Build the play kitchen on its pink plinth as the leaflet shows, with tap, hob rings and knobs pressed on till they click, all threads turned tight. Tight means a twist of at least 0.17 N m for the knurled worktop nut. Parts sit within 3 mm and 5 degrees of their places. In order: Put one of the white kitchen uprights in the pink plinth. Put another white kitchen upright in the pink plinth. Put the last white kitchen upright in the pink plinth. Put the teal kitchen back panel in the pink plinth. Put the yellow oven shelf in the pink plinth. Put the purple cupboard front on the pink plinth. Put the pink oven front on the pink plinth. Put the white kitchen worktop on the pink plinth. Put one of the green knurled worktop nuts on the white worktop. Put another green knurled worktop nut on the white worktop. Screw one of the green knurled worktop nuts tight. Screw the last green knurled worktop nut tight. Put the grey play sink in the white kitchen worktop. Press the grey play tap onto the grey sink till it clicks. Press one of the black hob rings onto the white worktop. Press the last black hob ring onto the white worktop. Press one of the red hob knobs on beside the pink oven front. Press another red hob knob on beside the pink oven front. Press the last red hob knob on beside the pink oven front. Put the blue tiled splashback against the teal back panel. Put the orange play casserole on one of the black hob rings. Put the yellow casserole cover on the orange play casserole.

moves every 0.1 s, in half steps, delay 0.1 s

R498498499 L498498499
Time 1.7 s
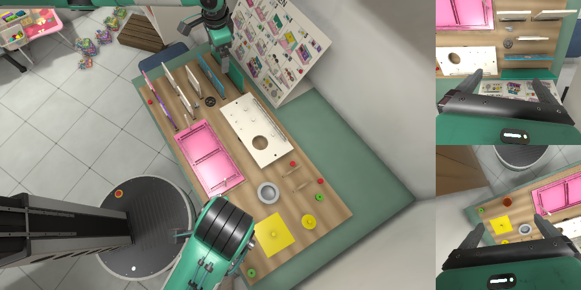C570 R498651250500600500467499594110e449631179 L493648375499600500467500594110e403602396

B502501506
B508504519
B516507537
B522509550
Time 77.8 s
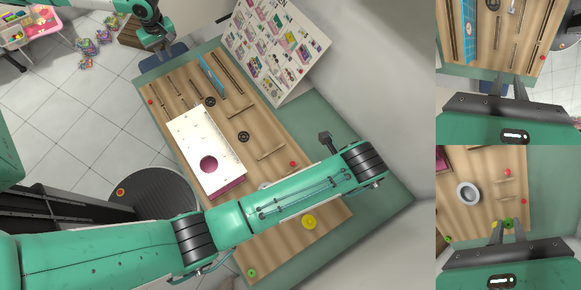C570 R564669281501600501586499552022e480621242 L445666393500600500414500448023e353602405

R389482561
R387494563
R389500561e426518519
R390500560
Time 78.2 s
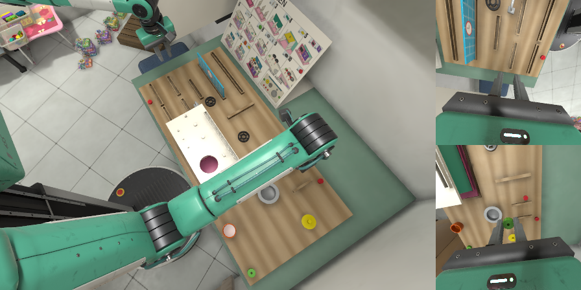C570 R539666295501600500586499552022e462627247 L445666393500600500414500448023e353602405

R390500560
R391500561
R390500560
R390498560e444502505
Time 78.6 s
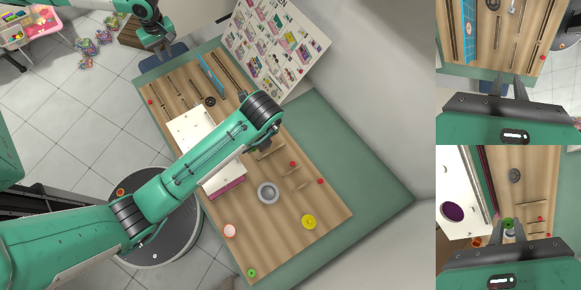C570 R515666309500600500586500551022e445630251 L445666393500600500414500448023e353602405

R391498558e460502493
R391500558e473502490
R391500561e487502488
R393500559e487500498
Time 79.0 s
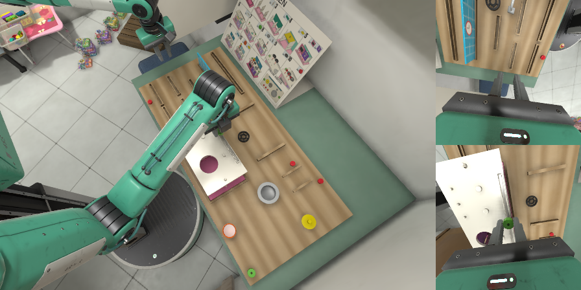C570 R490666323501600500586499551022e434630251 L445666393500600500414500448023e353602405

R399500554e490498503
R408502549e499500504
R435508533e510500500
R463512520e507500500
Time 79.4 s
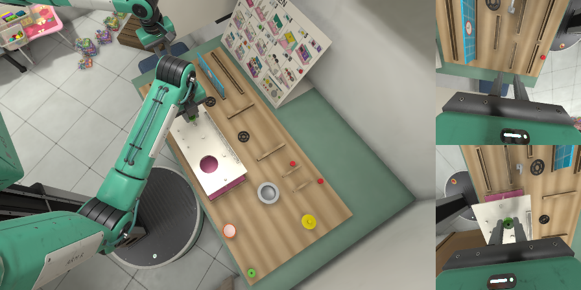C570 R469667335501600500586499552022e432630251 L445667393500600500414500448023e353602405

R485510506
hold
hold
hold
hold
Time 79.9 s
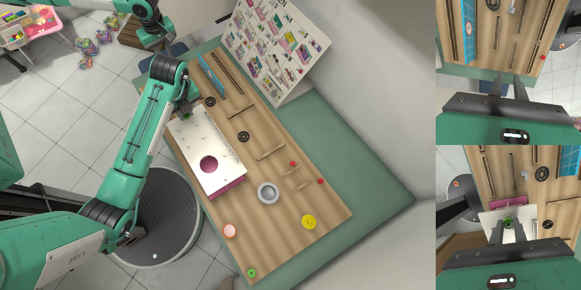C570 R466668337500600500586500552022e432630251 L445666393500600500414500448023e353602405

R501498496
R502498494
hold
hold
hold
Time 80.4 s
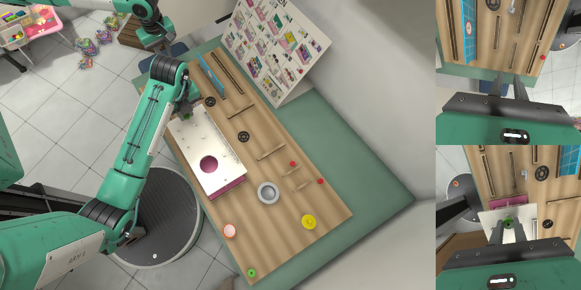C570 R466668336500600500586500552022e432630250 L445666393500600500414500448023e353602404

R495500506e508500506
R489502514e516498509
R492506511e519500504
R498508503e518500499
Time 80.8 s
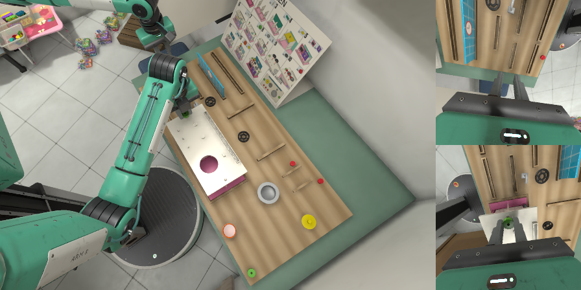C570 R465669339500600500586500552022e434630251 L445666393500600500414500448023e353602404

R500508497e511500498
R498508499
R498510499
R498516499
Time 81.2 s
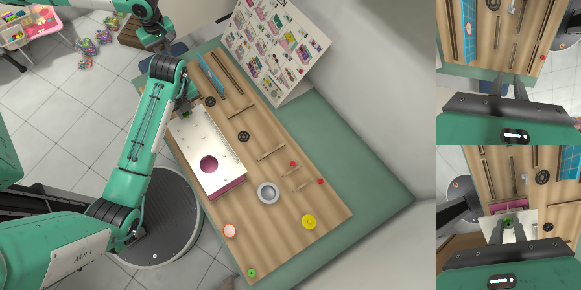C570 R465670339500600500586500552022e436630251 L445666393500600500414500448023e353602405

hold
hold
R498502499
R497490498
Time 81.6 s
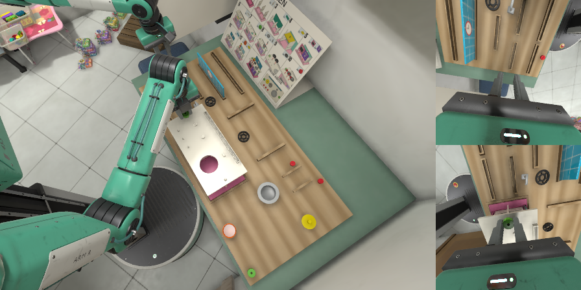C570 R465670339500600500586500552022e436630251 L445667393500600500414500448023e353602404

R497488498
hold
hold
hold
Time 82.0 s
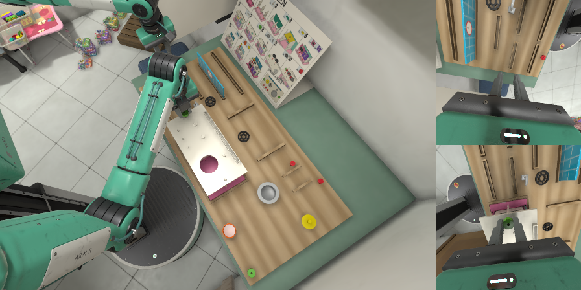C570 R464669339500600500586500552022e436630251 L445666393500600500414500448023e353602405

R500502497
R500506497
R500508497
R500508497
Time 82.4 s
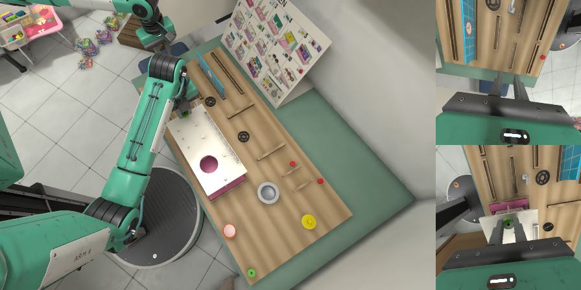C570 R464670339500600500586500552022e436630251 L445667393500600500414500448023e353602405

R500508497
R500510497
hold
hold
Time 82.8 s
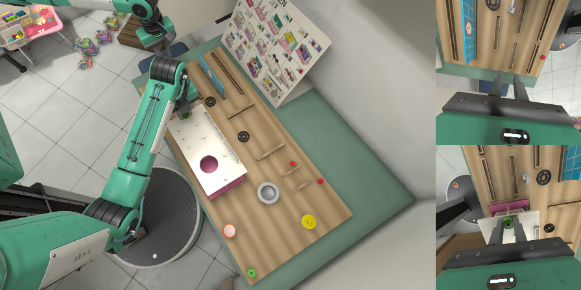C570 R464672339500600500586500552022e435630251 L445666393500600500414500448023e353602404

R500500497501500498510
hold
hold
hold
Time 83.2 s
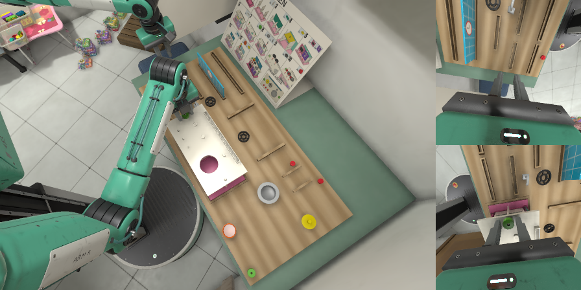C570 R464672339500600501586499552032e435630250 L445666393500600500414500448023e353602404

R500494497
R502470491
R505448484e508500499
R515454456500502500500e512504477
R530472427499506502500e509508452
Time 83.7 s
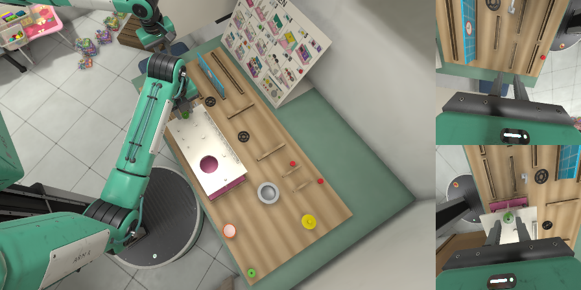C570 R465666337501600501586499551032e436630250 L445666393500600500414500448023e353602405

R540488400499506502500e509510429
R547496388500506500503e508506413
R548500383500508500500e506502409
R549500382500508500500e506498409
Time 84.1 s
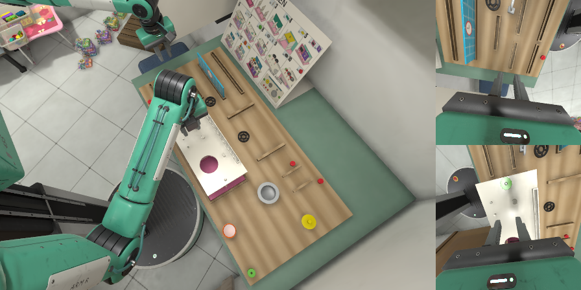C570 R473663318500600501588500548034e437632234 L445666393500600500414500448023e353602405

R548500383500508500500e506494409
R548500383498506499500e505488411
R548500383498506499500e502484414
R549500382500508500500e501480416
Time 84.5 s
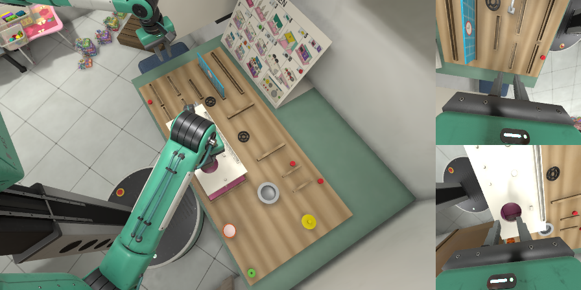C570 R484663292500600501590499543035e438631214 L445666393500600500414500448023e353602405

R549500382500508500503e501476416
R546500382498508499500e500472420
R545500384498508499500e499470424
R548498383500506500500e499466429
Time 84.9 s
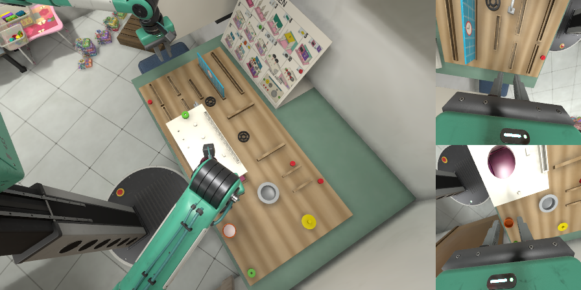C570 R495663266500600501593499537038e437625194 L445666393500600500414500448023e353602405

R548498383500506500500e498464433
R547504385498508499500e497466440
R545518386498508499500e494468448
R543534392500506500500e494472458
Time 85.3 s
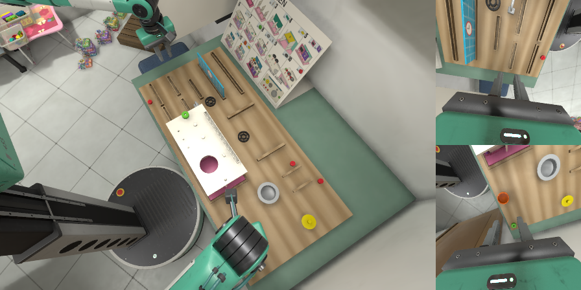C570 R506663240500600501595500532038e436617179 L445666393500600500414500448023e353602405

R536564412500504500500e495484476
R527590435498504499503e496496495
R514606461
R505608484
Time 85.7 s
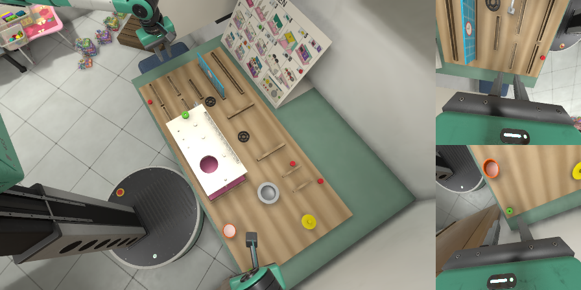C570 R515677221500600501596500528038e435613173 L445666393500600500414500448023e353602405

R500588497
R498558499
R497528500
hold
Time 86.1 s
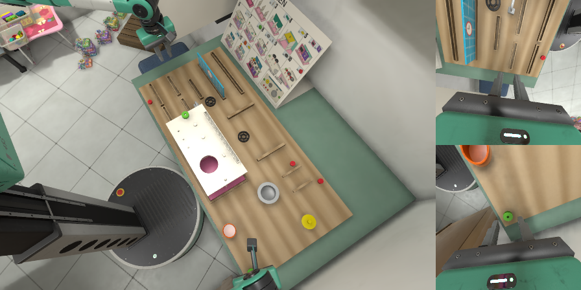C570 R515697218500600501596500528041e435617178 L445666393500600500414500448023e353602405

R497500500
hold
hold
hold
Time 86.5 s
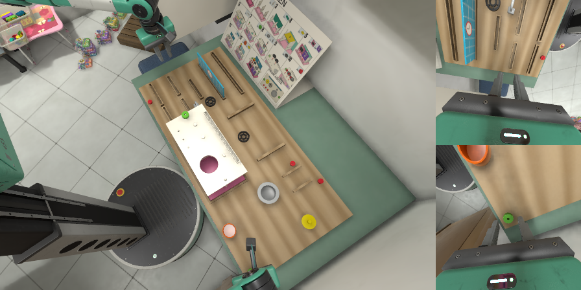C570 R515698218500600500596499528041e435617178 L445666393500600500414500448023e353602405

hold
R499496502
hold
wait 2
R496518499
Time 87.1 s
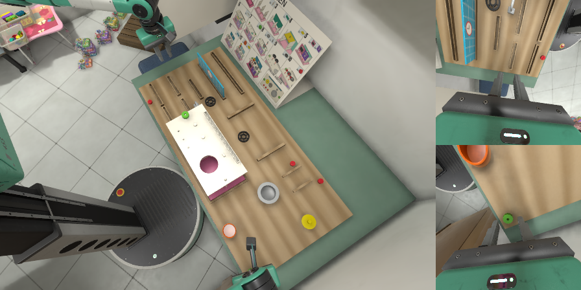C570 R515698219500600500596499528041e435617178 L445666393500600500414500448023e353602405

R496536499
R497528500
R500512500
hold
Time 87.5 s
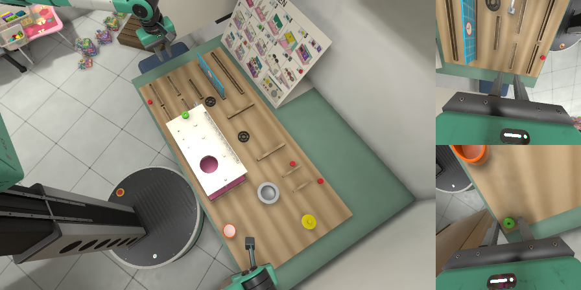C570 R515703219500600500596500528041e435618180 L445666393500600500414500448023e353602405

hold
R498498499500502500460
hold
hold
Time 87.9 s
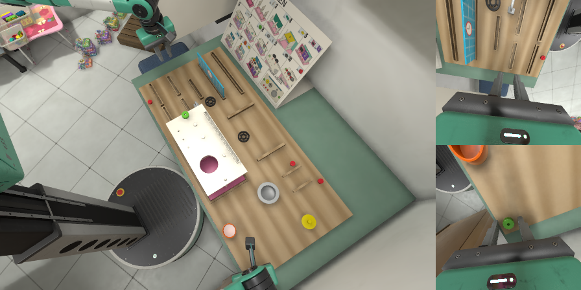C570 R515704219500600500596500527033e435619181 L445666393500600500414500448023e353602405

hold
hold
hold
R497462500e500490483 L510498463500496500503
R497424500 L526498422500490500507
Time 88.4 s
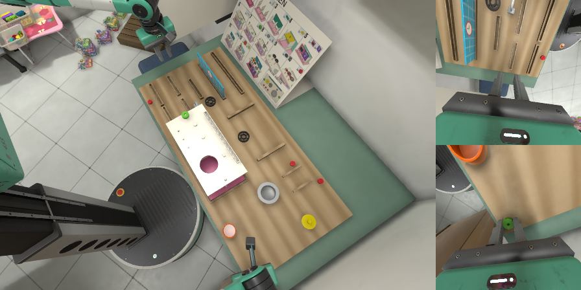C570 R515703219500600500596500527022e435619181 L445666393500600500415500448025e353602405

R498398503502496501500 L536500392500486500500
R495386514502494501500 L539500379500484500504e555546447
R488390539500486500500 L539500374500484500500e561546443
R482406564499476502500 L543500377500484500504e564546435
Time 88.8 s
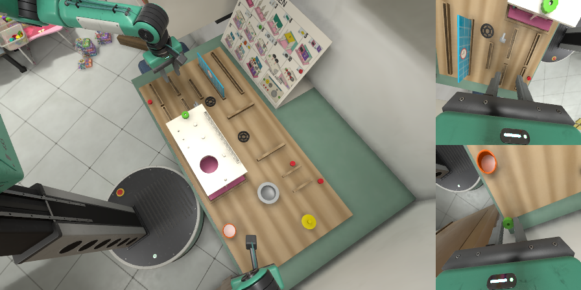C570 R514680221501600501595499530022e434614174 L454666368500600500421500439034e362610395

R476432592499468502500 L541500378500484500500e564542428
R473458610500462500500 L538500386500486500500e559534429
R471480618500458500500 L529500409498488499500e546526442
R468492619502458501500 L519498439498492499500
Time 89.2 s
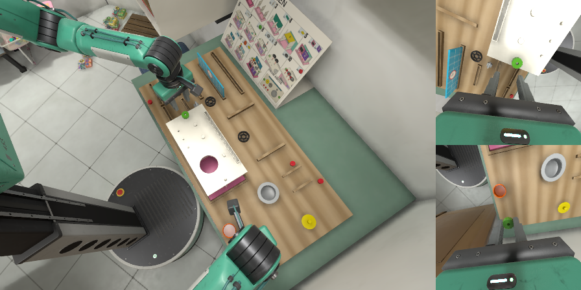C570 R510667243500600500584500554022e442615176 L463667342500600500428500431038e376620380

R466496622502458501500 L507498470
R469498622500458500500 L500498493500500500503
R472498614500460500500
R473498602503464500500
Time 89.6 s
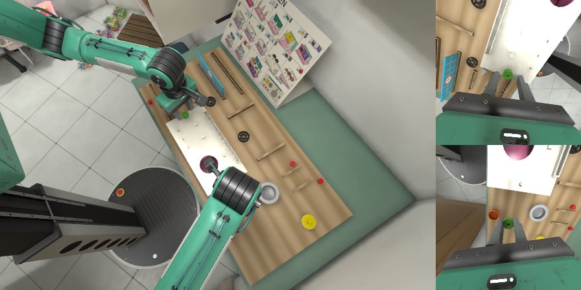C570 R503667269500600500562500578022e452622189 L465667336499600500430499429041e380622375

R480506570503476500500e526510545
R487512540502486501500
R495508514
R496502502
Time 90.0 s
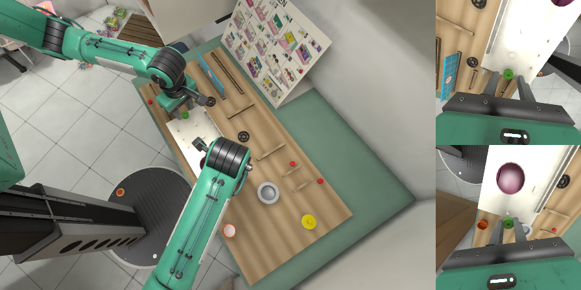C570 R500668283500600501548500587022e458625200 L465667337500600500430499429041e381622375

hold
hold
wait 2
L496498502
hold
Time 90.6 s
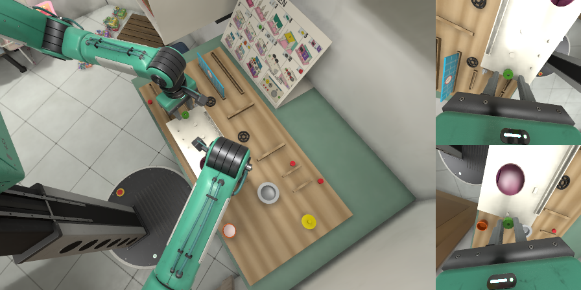C570 R500669283499600501549499587022e458625200 L465667337500600500430499429041e380622375

hold
L497500500
hold
hold
R489500504 L498516499
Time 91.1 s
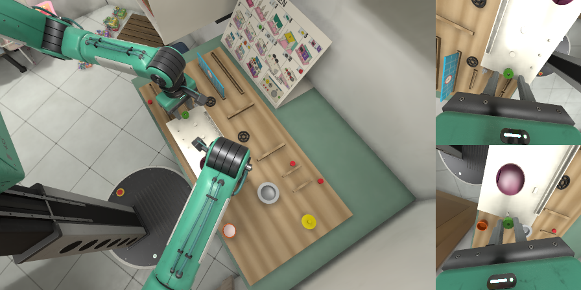C570 R500669283499600501549499587022e458625200 L465667337500600500430499429041e380622375

R482502511 L498532499
R483504510 L498526499
R492506504 L497512500501500498460
R497508500 L497504500
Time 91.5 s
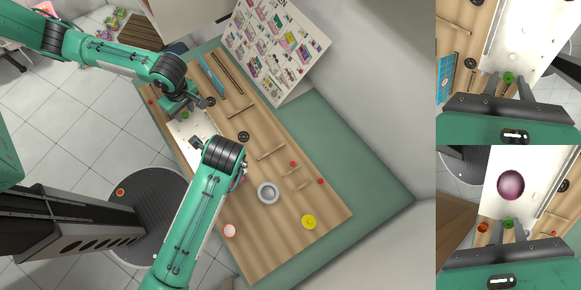C570 R497669285500600501549499587022e456625201 L465671337499600500430499429041e379622374

R498508499
R498510499
R497510500
hold
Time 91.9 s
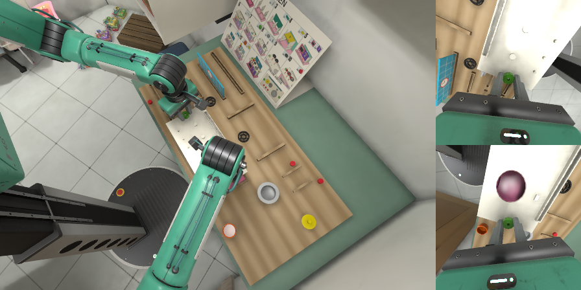C570 R497672285499600501549499587022e456625201 L465672337500600500430500429023e379622374

hold
R500502500500550500507 L498502499500546500505
R500504500500598500500 L498504499500594500500e526468555
R500504500500616500500 L498504499500610500500
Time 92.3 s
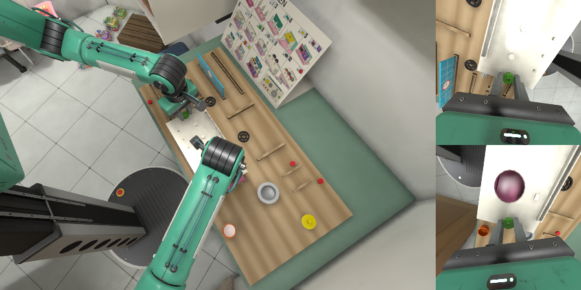C570 R497672285500600501561500579022e452627203 L465672337500600500421500439023e380621376

R500504500500616500500e413520569 L498504499499612502500
R500504500501616498500 L498504499499612502500
R500504500501618498500e419508584 L498504499500612500500e534458548
R500504500500618500500 L498504499500612500500
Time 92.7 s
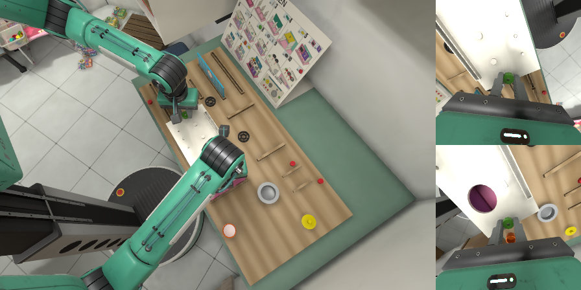C570 R497672285500600501600500504022e433631218 L465672337500600500402500519022e387613388

R501504498502602501510 L498504499500612500500
R501504498500520500500 L498504499500612500500e535458534
R500500500500430500500 L498504499502612501500
R500498497501392498500 L498504499502612501500
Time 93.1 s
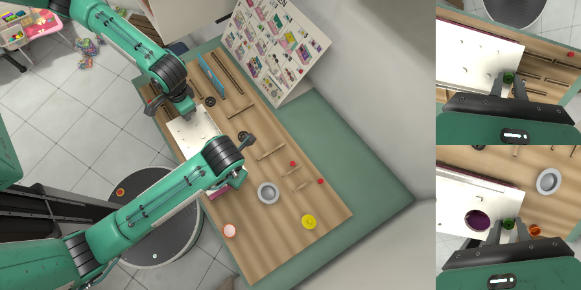C570 R497673285500600500586500449032e422631232 L464673337500600499450501587022e394603397

R499498494500386500500 L498504499502610501500e536456525
R498498496500384500500 L498504499501610498500
R498498499502382501500 L498504499500612500500
R499498502502384501500e593478433 L498504499500612500500
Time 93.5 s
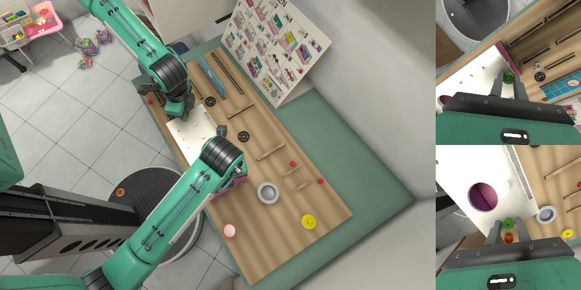C570 R497673285501600500595499532032e437631214 L464673337500600500532500595022e402594402

R500498500500384500500 L498504499501612498500
R500500497499384502500 L498504499501612498500e541454508
R498498499499402502487 L500504497500614500500
R500498500502484501500 L500504497500612500500
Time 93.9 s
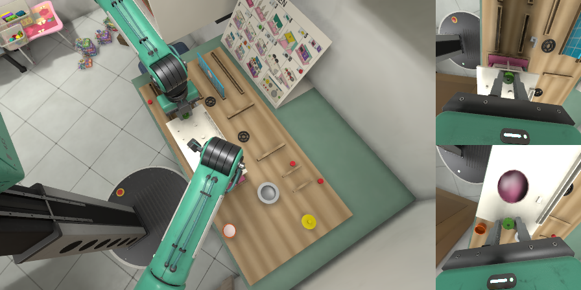C570 R497673285500600500535500594032e457625200 L464673338500600500592500539022e409584405

R500498500502570501500 L500504497501612498500
R497498500502610501500 L498504499501612498500
R499498502501618498495e412530557 L498504499500612500500e541454496
R499498502501620498500 L500504497500612500500
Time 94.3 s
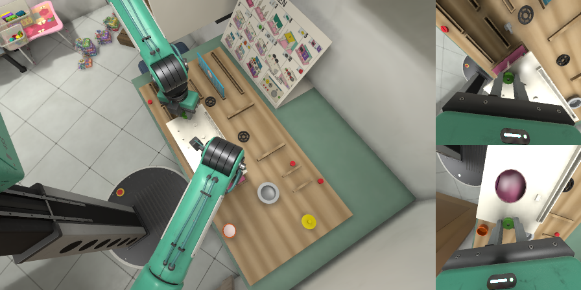C570 R497673285500600501560500580024e450627204 L464673338500600500590500456022e417575406

R499498502503618500500 L500504497500612500500
R500498500503618500500e417512580 L500504497498612499500
R500498500503618500500 L500502497498614499500
R502498501500618500500e426498595 L498502499500612500500e519480492
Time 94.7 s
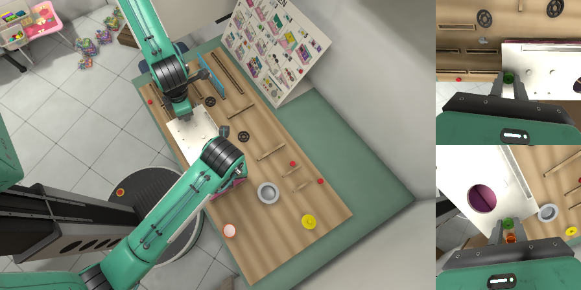C570 R497673285500600500600500504024e431631219 L464673338499600500526500404022e426566404

R500498500500604500510 L500502497500612500500
R500498500501520498508e491500518 L498502496500612500500
R500498500501432498500 L498502496500596500510
R501498496500392500500e573504413 L500502497500516500500
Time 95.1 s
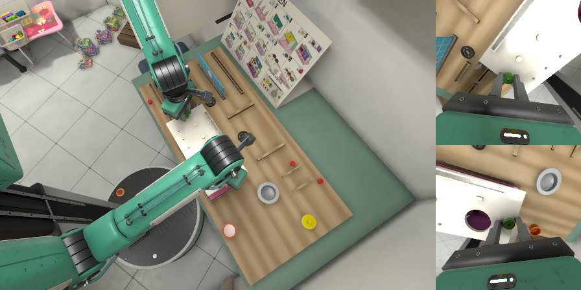C570 R497673285500600501586500449033e421631233 L464673338500600500445500417022e432559401

R500498497500384500500 L500500497500432500500
R498498499500384500500e589490419 L496498499500396500500
R494498501500386500500 L494500501500388500500
R497498500500386500500 L496500502501386498500
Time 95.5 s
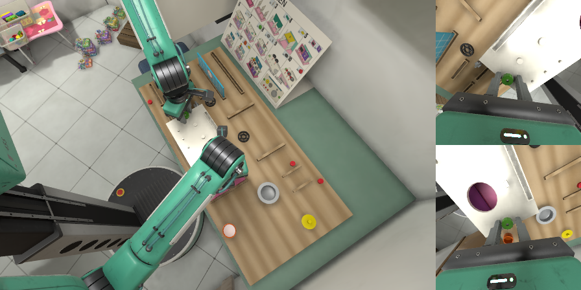C570 R497673285501600500595499532032e438631213 L465673337499600500470500404032e429562403

R498498499500384503500e596472442 L499498502501386498500
R498500499500384503500 L498498499500388500500
R500500497500402500488 L498500499500388500500
R498498499500484500500 L497500500501388498500
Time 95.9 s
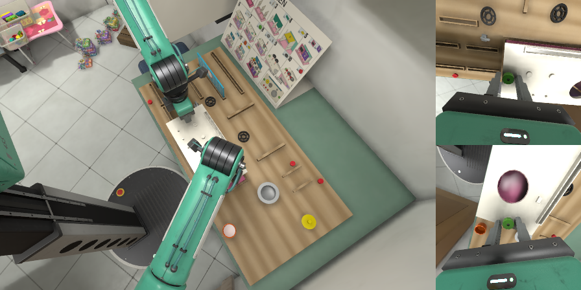C570 R497673285500600500535500594032e457625200 L464673337499600500554500416032e420572405

R497496500502572501500 L497500500501388498500
R496496502502610501500e421532548 L496498499500386500500e467540498
R496496502500618500496 L496498499498386499500
R498498503500620500500 L497500500500388500500
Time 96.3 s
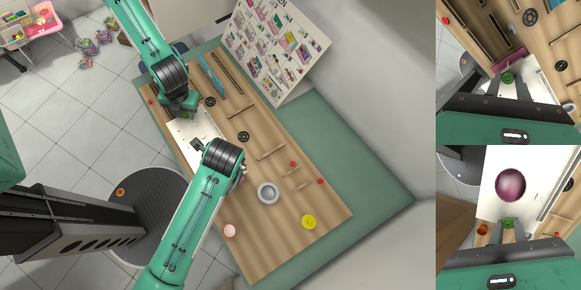C570 R497673284500600501560500580023e451627203 L465673337499600500599501487032e412582405

R498498503501620498500e412520577 L499500502500388500500
R499498502501620498500 L500500500501386498500
R500498503503618500500 L497500500500388500500e468540483
R500498503501618498500e425498593 L497500500500388500500
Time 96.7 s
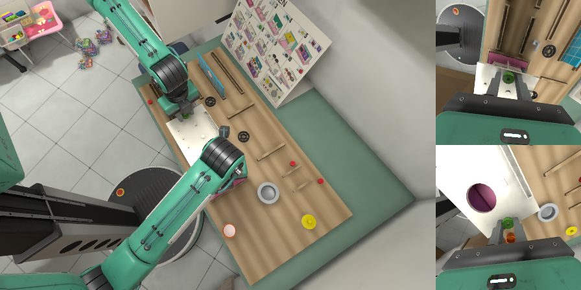C570 R497673284500600500600500504023e432632219 L465673337500600500573500568032e403593403

R499498502501604498510 L500500500500386500500
R499498502501520498500 L498500499500388500500
R500498500501432498500e545506444 L498498499501388498500
R501500496500394500500 L501498496501388498500
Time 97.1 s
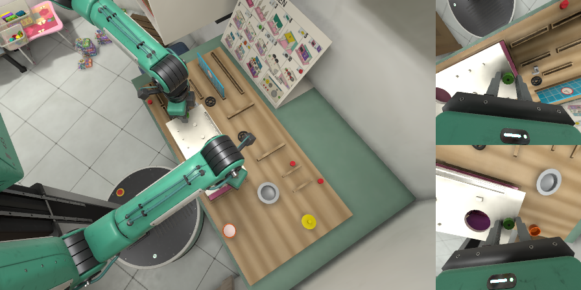C570 R497673285500600501586500450033e421631233 L464673338499600499496501600032e396602398

R499500494500386500500e581496413 L499498494500388500500e470538467
R498500496500384500500 L498500499500386500500
R497498498502386501500e589484425 L500500500501388498500
R497498500502384501500 L498500499500388500500
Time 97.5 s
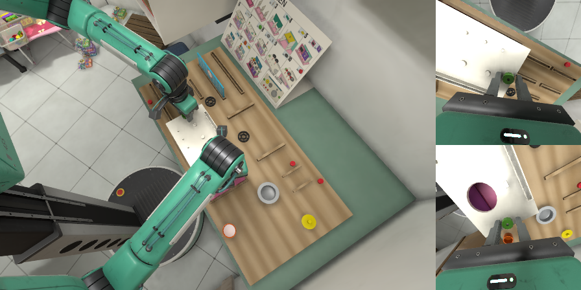C570 R497673285501600500595499532033e438631214 L465673337499600500421500561032e388611390

R497498500500384500500 L498498499500404500487e476532459
R498498499500386500500 L498498499501484498500
R498498499499402502487 L498498499501570498500
R500498500500484503500 L498498499500608500500e534460548
